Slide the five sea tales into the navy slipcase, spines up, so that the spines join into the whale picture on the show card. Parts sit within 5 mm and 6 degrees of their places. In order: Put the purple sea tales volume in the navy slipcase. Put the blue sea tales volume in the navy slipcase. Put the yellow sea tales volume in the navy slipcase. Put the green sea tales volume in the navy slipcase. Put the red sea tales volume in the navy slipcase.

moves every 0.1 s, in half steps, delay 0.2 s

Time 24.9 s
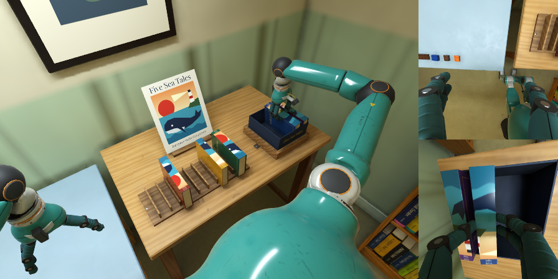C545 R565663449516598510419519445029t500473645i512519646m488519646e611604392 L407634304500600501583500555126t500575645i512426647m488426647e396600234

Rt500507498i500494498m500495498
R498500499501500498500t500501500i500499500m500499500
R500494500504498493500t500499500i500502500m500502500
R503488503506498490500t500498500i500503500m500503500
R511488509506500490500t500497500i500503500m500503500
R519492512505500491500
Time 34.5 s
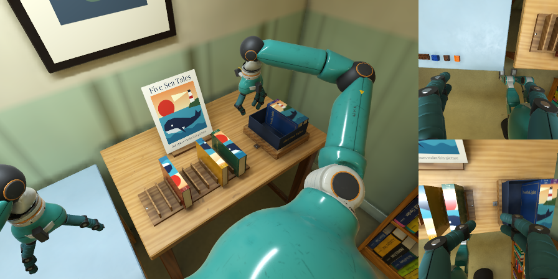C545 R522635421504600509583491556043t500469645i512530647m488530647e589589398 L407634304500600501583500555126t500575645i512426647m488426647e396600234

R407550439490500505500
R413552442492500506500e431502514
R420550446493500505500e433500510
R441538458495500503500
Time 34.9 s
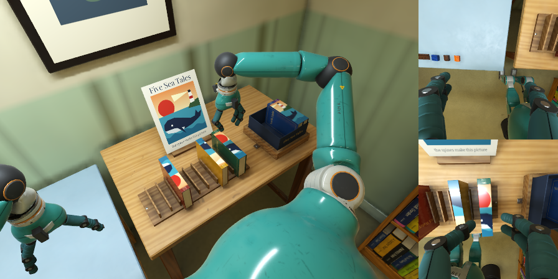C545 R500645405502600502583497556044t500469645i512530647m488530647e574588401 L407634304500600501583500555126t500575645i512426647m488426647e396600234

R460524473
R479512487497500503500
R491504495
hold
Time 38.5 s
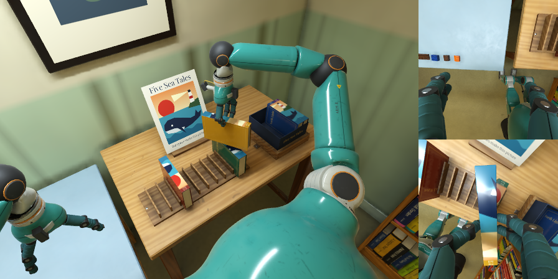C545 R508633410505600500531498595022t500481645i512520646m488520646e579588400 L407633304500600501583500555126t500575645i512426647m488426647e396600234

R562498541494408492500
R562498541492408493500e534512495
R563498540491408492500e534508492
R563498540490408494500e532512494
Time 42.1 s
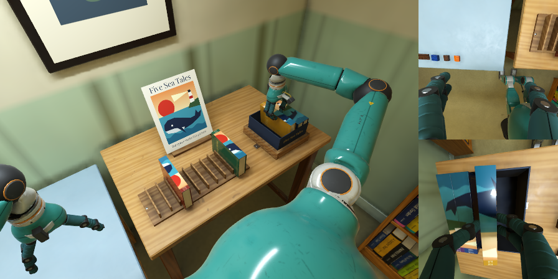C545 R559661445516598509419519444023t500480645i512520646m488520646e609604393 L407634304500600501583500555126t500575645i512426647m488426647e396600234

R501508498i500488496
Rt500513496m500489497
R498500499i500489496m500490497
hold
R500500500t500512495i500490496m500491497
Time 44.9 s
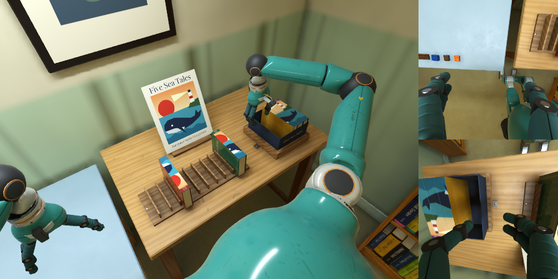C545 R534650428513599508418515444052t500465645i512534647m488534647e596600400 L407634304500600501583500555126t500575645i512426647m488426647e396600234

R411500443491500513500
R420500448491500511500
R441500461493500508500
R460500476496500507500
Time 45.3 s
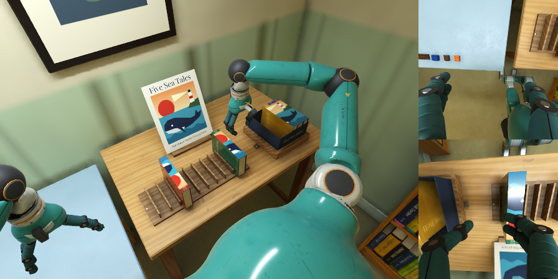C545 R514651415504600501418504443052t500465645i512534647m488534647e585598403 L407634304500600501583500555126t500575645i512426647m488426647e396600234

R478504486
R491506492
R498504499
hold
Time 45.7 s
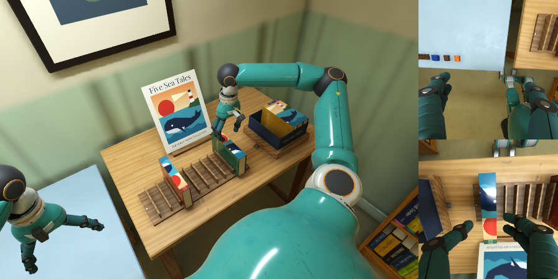C545 R507651410500600499418500443052t500465645i512534647m488534647e581598404 L407634304500600501583500555126t500575645i512426647m488426647e396600234

hold
hold
R500516500t500502500i500498500m500498500e500500500
R500534500t500507499i500495499m500495499e502504501
R502548501500502500500t500503500i500498500m500498500
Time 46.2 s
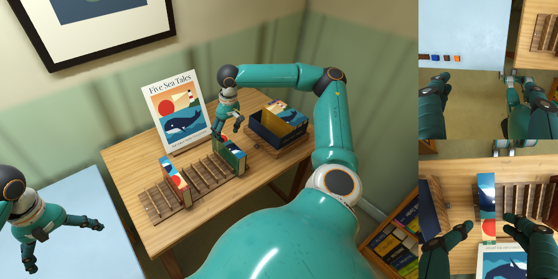C545 R506652410500600499418499443052t500465645i512534647m488534647e581599404 L407634304500600501583500555126t500575645i512426647m488426647e396600234

R502552501t500508498i500494499m500494499
R501544498t500504500i500496500m500496500
R500528500i500496500
R500514500t500503501i500496501m500496501
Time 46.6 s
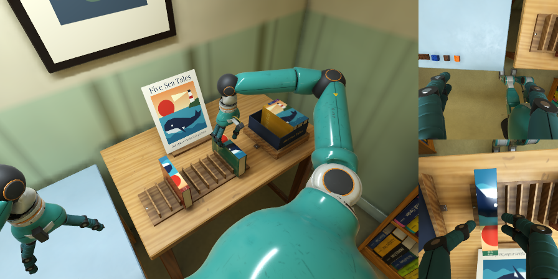C545 R507662410500600499417499444041t500471645i512530646m488529646e581602405 L407634304500600501583500555126t500575645i512426647m488426647e396600234

Rt500503501i500496501m500496501
Rt500504500i500496500m500496500
Rt500499500i500495500m500495500
Rt500506498i500495498m500495498
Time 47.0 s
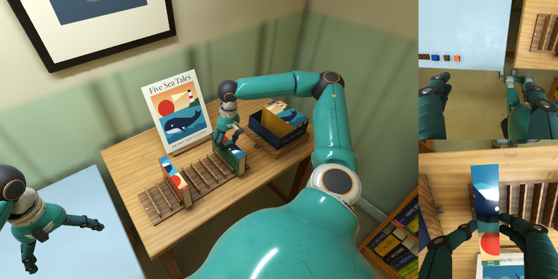C545 R507665410500600499417499444034t500474646i512525647m488525647e582602405 L407634304500600501583500555126t500575645i512426647m488426647e396600234

Rt500516494i500488496m500488496
R500496500t500526490i500483494m500483494
R500484500t500525490i500482494m500482494
R500466500
R498438499i500481494m500481494
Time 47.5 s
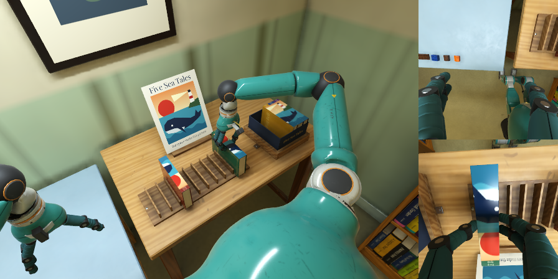C545 R507664410500600499417500444030t500476645i512523646m488524646e582602405 L407634304500600501583500555126t500575645i512426647m488426647e396600234

R500414500e498468490
R502400501e495462488
R507400504e496468489
R523418513e509480489
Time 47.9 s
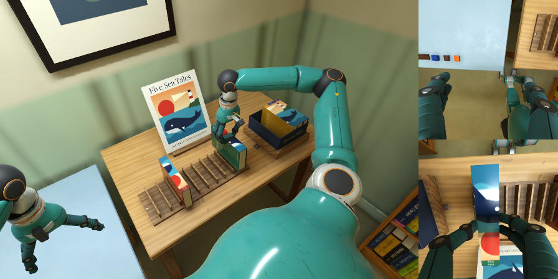C545 R507650410500600499417499444030t500476645i512523646m488523646e581596403 L407634304500600501583500555126t500575645i512426647m488426647e396600234

R543440524500500497500e523486489
R563462540500500494500e532494488
R577478549501500490500e537500488
R581492550501500487500e535506491
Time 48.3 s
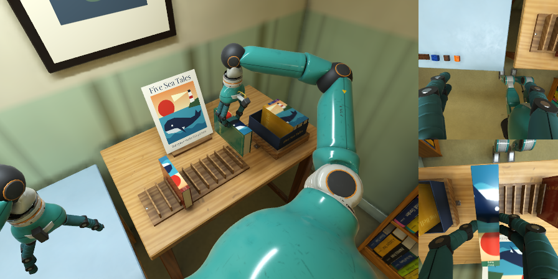C545 R513634414501600499417500444030t500476645i512523646m488523646e586593401 L407633304500600501583500555126t500575645i512426647m488426647e396600234

R581496550500498484500e532506491
R580498552500498484500
R580498552500500484500
R575498548502500486500
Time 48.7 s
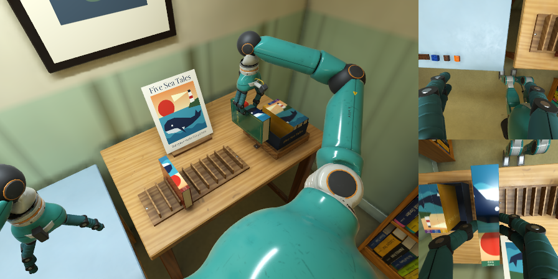C545 R531633425510599499418508443030t500476645i512523646m488523646e593595399 L407634304500600501583500555126t500575645i512426647m488426647e396600234

R569498542501500487500
R553498531501500490500
R534500522501500493500
R516502512
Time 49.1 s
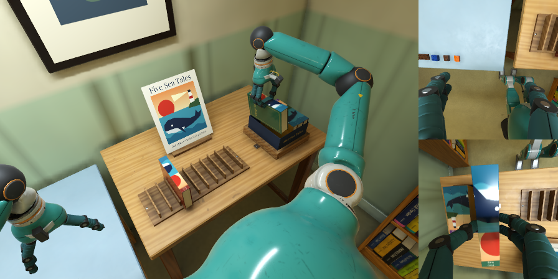C545 R547633435520598499419516443030t500476645i512523646m488523646e597597398 L407634304500600501583500555126t500575645i512426647m488426647e396600234

R507504504
R503502500501500498500
hold
hold
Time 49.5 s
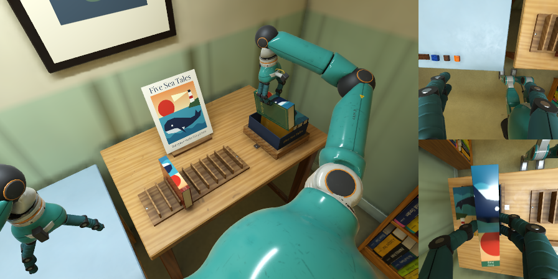C545 R551634438522598499419517443030t500476645i512523646m488523646e598597398 L407634304500600501583500555126t500575645i512426647m488426647e396600234

R497512513e493496502
R497526524500498497500
R499526523
R499522513
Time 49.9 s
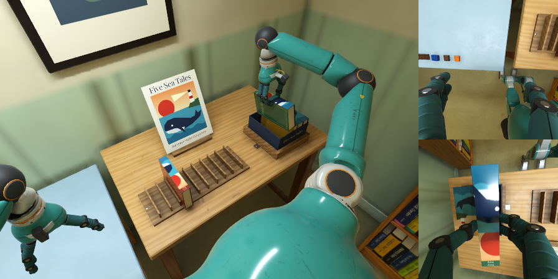C545 R551636439522597499420518443030t500476645i512523647m488523646e597597398 L407634304500600501583500555126t500575645i512426647m488426647e396600234

R499518507
R498520506
R503526500503500503500
R509534492509500505500
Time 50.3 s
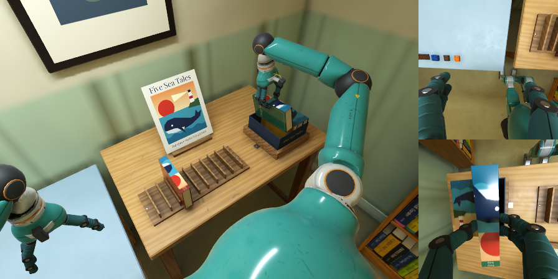C545 R550641443523597499420519443030t500476645i512523646m488523646e596599399 L407634304500600501583500555126t500575645i512426647m488426647e396600234

R515544489512500508500
R515552489513500509500t500522491i500482494m500483494
R511556494510500506500t500520493i500484495m500485495
R507552498t500518494i500486496m500486496
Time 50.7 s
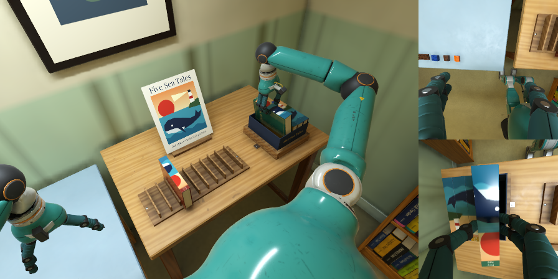C545 R552651441519598506419519444030t500476645i512523646m488523646e605602396 L407634304500600501583500555126t500575645i512426647m488426647e396600234

R504542498t500517494i500487496m500487496
R503532500t500516494m500488496
R501520498t500515495i500488497m500489497
R501508498i500489497
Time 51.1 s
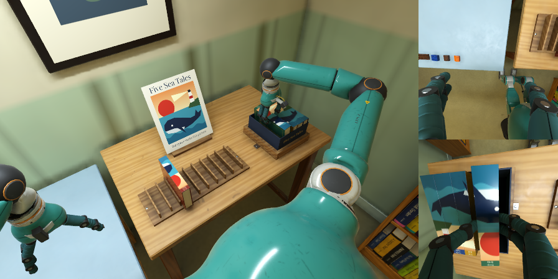C545 R553661441516598509419519445031t500476645i512523646m488523646e607604395 L407634304500600501583500555126t500575645i512426647m488426647e396600234

Rt500514495
Rm500490497
hold
Ri500490497
R501502498500500500500t500510497i500492498m500492498
Rt500504499i500497499m500497499
R498498499t500499500i500501500m500501500
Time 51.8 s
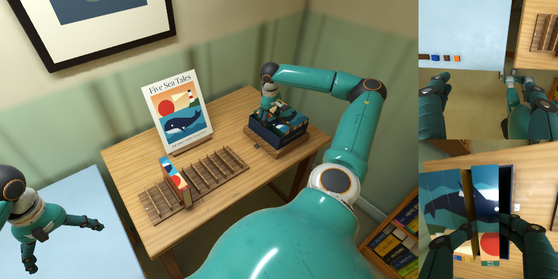C545 R553663441516598509419518445031t500476645i512524646m488524646e607604395 L407634304500600501583500555126t500575645i512426647m488426647e396600234

R497492497504500493500t500498500i500502500m500502500
R497484497509498489500t500497500i500503500m500503500
R506484502508498491500
R516490509504500493500t500498500
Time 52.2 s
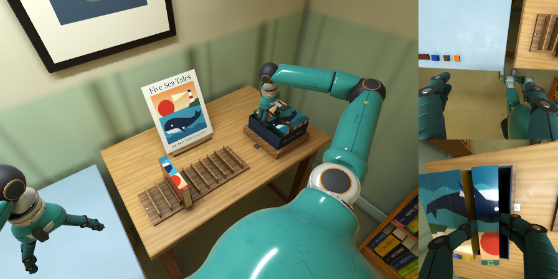C545 R553662441520597512420523445036t500473646i512526647m488526646e606604395 L407634304500600501583500555126t500575645i512426647m488426647e396600234

R519496514
R516498512t500497500i500503500m500502500
R507496504m500502500
R498490499500500503500m500502500
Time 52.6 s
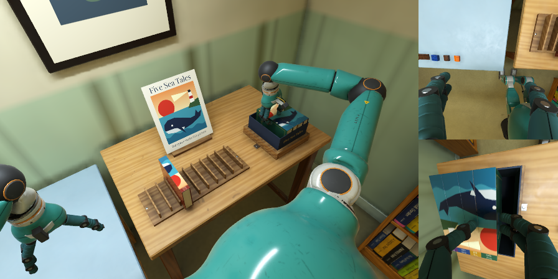C545 R557660443523596514421527445040t500471646i512528647m488528646e607604395 L407634304500600501583500555126t500575645i512426647m488426647e396600234

R497480497
R497470497499500502500t500498500i500502500m500503500
R488462492t500498500i500502500e492486501
R472462483499500502500
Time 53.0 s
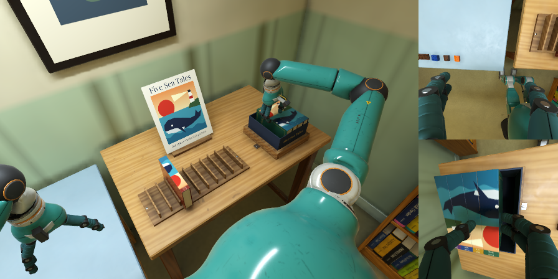C545 R556656442521597513420525445044t500469646i512530647m488530646e607603395 L407634304500600501583500555126t500575645i512426647m488426647e396600234

R448474468497500503500
R429490453496500505500
R417498446496500505500
R413498445496500505500
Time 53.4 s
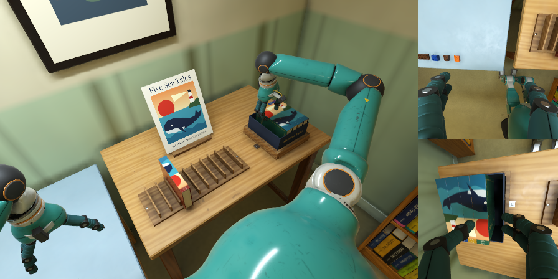C545 R546651436519597512420523445047t500467646i512532647m488532646e602600397 L407634304500600501583500555126t500575645i512426647m488426647e396600234

R413500445498500506500e449484519
R414500443496500507500
R414500443495500506500
R413500445495500506500
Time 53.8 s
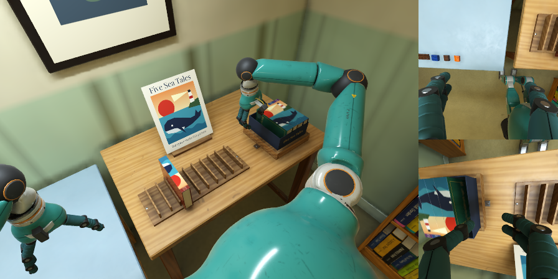C545 R527650423516598510419519444047t500467646i512532647m488532646e591598401 L407634304500600501583500555126t500575645i512426647m488426647e396600234

R411500443495500506500
R414500443496500507500e433488510
R414500443496500507500
R414498443496500505500
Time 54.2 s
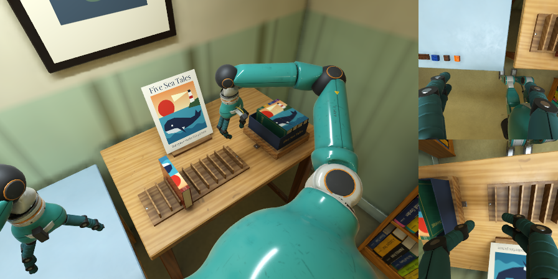C545 R508651410512599507418513444047t500467646i512532647m488532646e576596404 L407634304500600501583500555126t500575645i512426647m488426647e396600234

R411500443495500506500
R413500445496500507500
R414500443496500507500e422492492
R414500443498500506500e421490487
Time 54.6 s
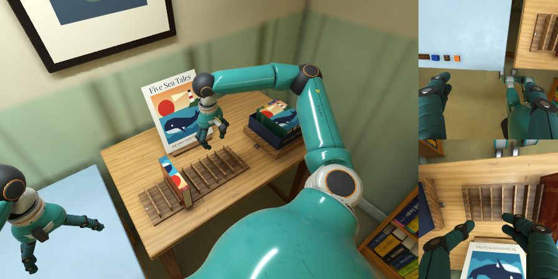C545 R489650398508600504418509444047t500467646i512532647m488532646e559596405 L407634304500600501583500555126t500575645i512426647m488426647e396600234

R413500445498500506500e420494482
R414500446495498506500
R419498447495498506500
R426500451498500506500
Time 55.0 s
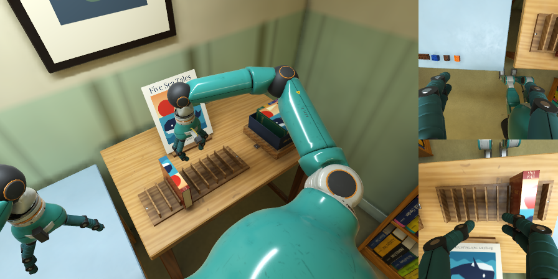C545 R470650385504600501418504443047t500467646i512532647m488532646e541594401 L407634304500600501583500555126t500575645i512426647m488426647e396600234

R444500464499500504500
R463500475499500504500
R481504488
R493506496e495496496
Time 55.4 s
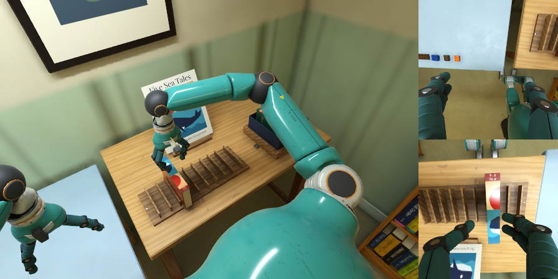C545 R458650377501600500418501443047t500467646i512532647m488532646e529595397 L407634304500600501583500555126t500575645i512426647m488426647e396600234

R498504499
hold
hold
hold
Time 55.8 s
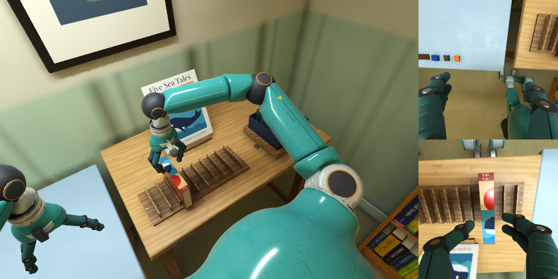C545 R457651376501600500418500443047t500467646i512532647m488532646e529595396 L407634304500600501583500555126t500575645i512426647m488426647e396600234

R500516500t500502500i500498500m500499500
R501534498499502502500t500507498i500495499m500496499
R501548498t500503500i500498500m500498500
R502552501t500507498i500495499m500494499
R501544498t500503501i500496501m500496501
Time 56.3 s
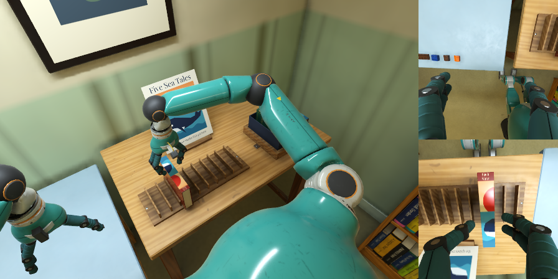C545 R457656376500600499417500444042t500471645i512529646m488530646e529598398 L407634304500600501583500555126t500575645i512426647m488426647e396600234

R500530500t500504501
R500514500i500496501m500496501
Rt500504500i500495500m500495500
Rt500505500i500494500m500495500
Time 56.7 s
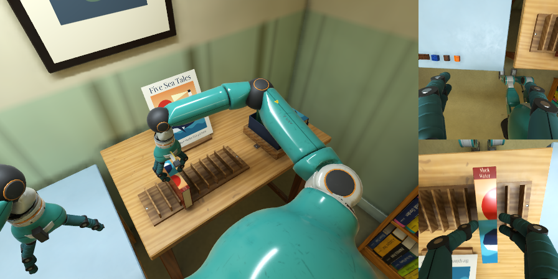C545 R457664376500600499417499444034t500475645i512525647m488526647e529602399 L407634304500600501583500555126t500575645i512426647m488426647e396600234

Rt500501500i500494500m500495500
Rt500504499i500496499m500497499
Rt500514495i500490496m500490497
R500498500t500523490i500483493m500484494
R500486500t500526488i500481492m500482493
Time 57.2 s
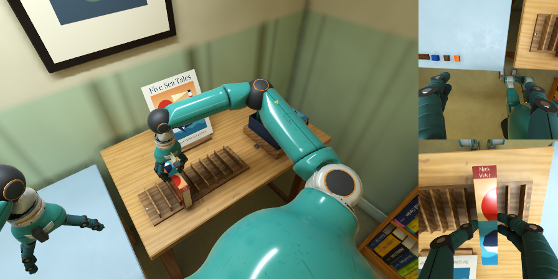C545 R457664376500600499417499444028t500476646i512521647m488522647e529602399 L407634304500600501583500555126t500575645i512426647m488426647e396600234

R500466500t500525489i500480493m500481493e502480494
R500436500e504466490
R500412500e505456486
R500400500e502456483
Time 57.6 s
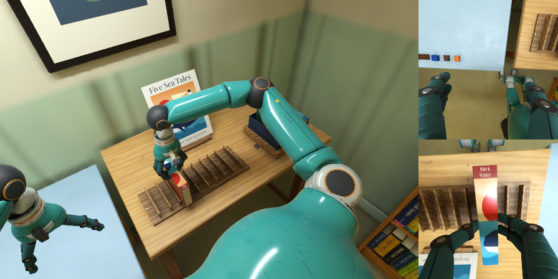C545 R457658376500600499417499444026t500478645i512521647m488521646e529598398 L407634304500600501583500555126t500575645i512426647m488426647e396600234

R504404501e505458483
R518418510500504500500e516464490
R535438523500514500500e536470502
R558460540500534500500e559478515
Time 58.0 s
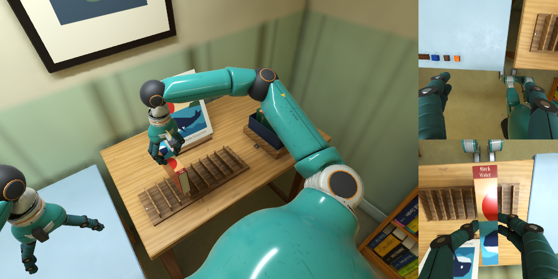C545 R459638377500600499417499445026t500478645i512521647m488521646e531589395 L407634304500600501583500555126t500575645i512426647m488426647e396600234

R575478550502556501500e579486522
R583492557502576501500e591490521
R584496558502586501500e593490515
R586498557502590501500e593492510
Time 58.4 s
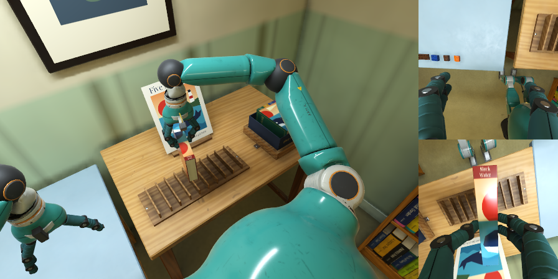C545 R473633387499600500402499481026t500478645i512521647m488521646e547586399 L407634304500600501583500555126t500575645i512426647m488426647e396600234

R584498556500592503500e590496504
R586498557500592503500e588500500
R584498558500590503500e586502496
R583498557499590504500e582506492
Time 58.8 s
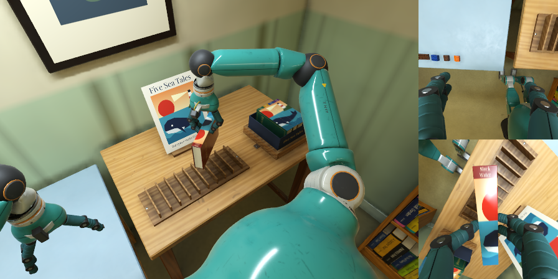C545 R492633400497600502412496548026t500478645i512521647m488521646e568585400 L407634304500600501583500555126t500575645i512426647m488426647e396600234

R584496556499592504500e582510489
R584498556500592506500e576512487
R584496558500590506500e573514484
R584498558498590506500e566516483
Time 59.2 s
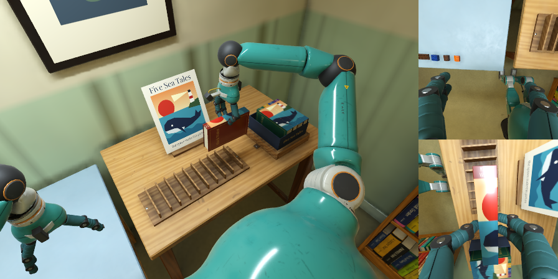C545 R510633413496600505463494593026t500478645i512521647m488521646e586587398 L407633304500600501583500555126t500575645i512426647m488426647e396600234

R583498557498590506500e558516482
R584498556499590507500e557518481
R584498556499590507500e553518480
R580498554499586507500
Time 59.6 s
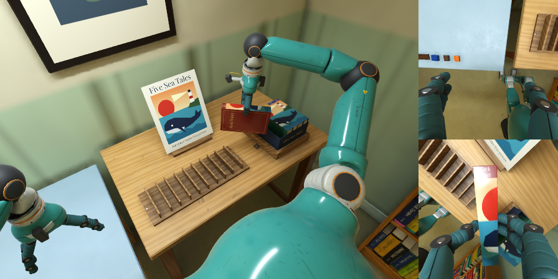C545 R528633426494600507530495595026t500478645i512521647m488521646e600591394 L407634304500600501583500555126t500575645i512426647m488426647e396600234

R574498549499578507500
R553498536498558506500
R535498523499538504500
R518500513500522500500
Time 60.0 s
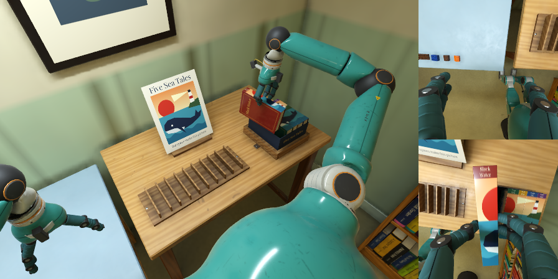C545 R544633436493599508577500564026t500478645i512521647m488521646e608595391 L407634304500600501583500555126t500575645i512426647m488426647e396600234

R509502505500510500500
hold
hold
hold
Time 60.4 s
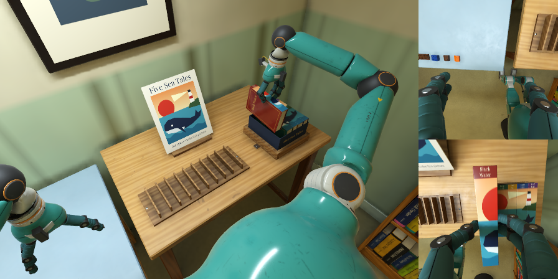C545 R546633438494599509583500556026t500478645i512521647m488521646e609596391 L407634304500600501583500555126t500575645i512426647m488426647e396600234

R510508501503500500500
R521518500
R525518498
R521514497
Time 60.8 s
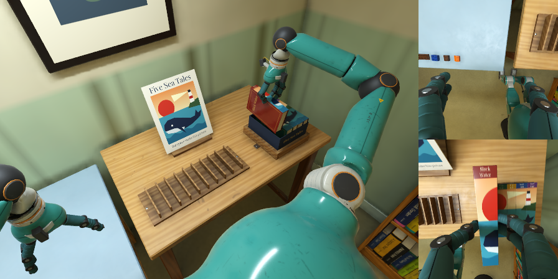C545 R549636438494599510583500556026t500478645i512521647m488521646e611597390 L407634304500600501583500555126t500575645i512426647m488426647e396600234

R515514495
R511518491
R506520490501502498500
R504522493
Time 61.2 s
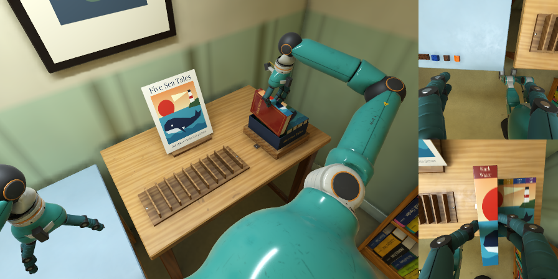C545 R552640437493599510583500556026t500478645i512521647m488521646e614599388 L407634304500600501583500555126t500575645i512426647m488426647e396600234

R500526500497500497500
R496534507493500496500
R492542512490500494500
R494548513489500491500t500522491i500481492m500482493
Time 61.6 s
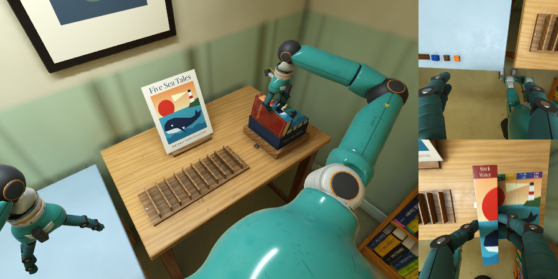C545 R552646437495600508583500555026t500478645i512521647m488521647e614600388 L407634304500600501583500555126t500575645i512426647m488426647e396600234

R494548510491500492500t500519493i500483493m500484494
R498544506494500495500t500518494i500484494m500485495
R502530504497500497500t500517495i500485495m500486496
R503518503t500516495i500486495m500488496
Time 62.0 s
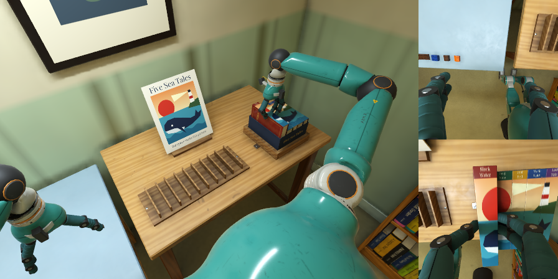C545 R550656439500600501583500555026t500478645i512521647m488521646e610600392 L407634304500600501583500555126t500575645i512426647m488426647e396600234

R504510501i500487495m500489496
R504506501t500515495i500489496m500490497
Rt500514495m500491497
Ri500490496m500492497
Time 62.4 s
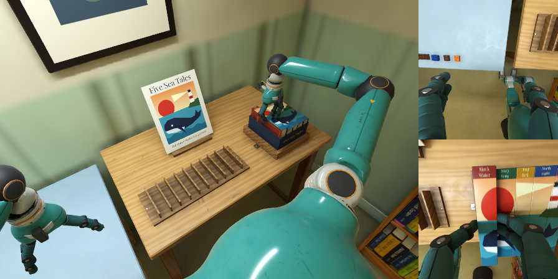C545 R550659439500600501583500556027t500476646i512520647m488520646e609601392 L407634304500600501583500555126t500575645i512426647m488426647e396600234

Ri500491497
hold
R503502503501500498500
R503502503506500490500t500514496i500493498m500494498
